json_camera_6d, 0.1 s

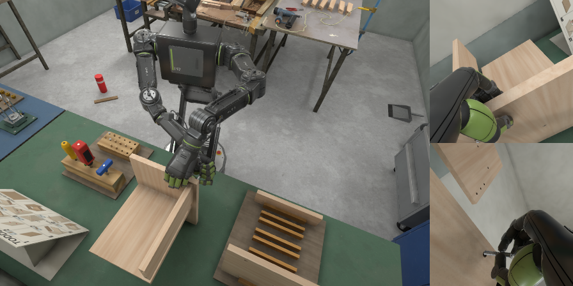R -60 132 817, -29 29 -91, 92 33 -18, 0, tips 18 36 106, 19 54 108, 7 44 68, -10 42 60, -21 40 54. L -138 116 791, -24 61 76, 39 -65 65, 11, tips 16 -32 123, 20 -58 125, 2 -58 124, -13 -59 121, -27 -58 110. Base. Camera 1778, 6 -64 -77
{"right": {"position": [-0.060, 0.132, 0.817], "rotation": [-0.251, 0.896, 0.367, 0.925, 0.334, -0.182], "gripper": 0.000, "thumb": [0.018, 0.036, 0.106], "index": [0.019, 0.054, 0.108], "middle": [0.007, 0.044, 0.068], "ring": [-0.010, 0.042, 0.060], "little": [-0.021, 0.040, 0.054]}, "left": {"position": [-0.138, 0.116, 0.791], "rotation": [-0.887, -0.454, 0.083, 0.395, -0.652, 0.647], "gripper": 0.011, "thumb": [0.016, -0.032, 0.123], "index": [0.020, -0.058, 0.125], "middle": [0.002, -0.058, 0.124], "ring": [-0.013, -0.059, 0.121], "little": [-0.027, -0.058, 0.110]}, "base": [0.000, 0.000, 0.000]}

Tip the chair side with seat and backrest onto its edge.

{"right": {"position": [-0.061, 0.135, 0.819], "rotation": [-0.252, 0.895, 0.368, 0.925, 0.335, -0.182], "gripper": 0.000, "thumb": [0.018, 0.039, 0.106], "index": [0.020, 0.051, 0.107], "middle": [0.007, 0.044, 0.068], "ring": [-0.010, 0.042, 0.060], "little": [-0.021, 0.040, 0.054]}, "left": {"position": [-0.136, 0.119, 0.796], "rotation": [-0.891, -0.446, 0.084, 0.392, -0.662, 0.639], "gripper": 0.000, "thumb": [0.020, -0.076, 0.098], "index": [0.020, -0.031, 0.110], "middle": [0.005, -0.041, 0.114], "ring": [-0.012, -0.051, 0.117], "little": [-0.026, -0.054, 0.108]}, "base": [0.000, 0.000, 0.000]}
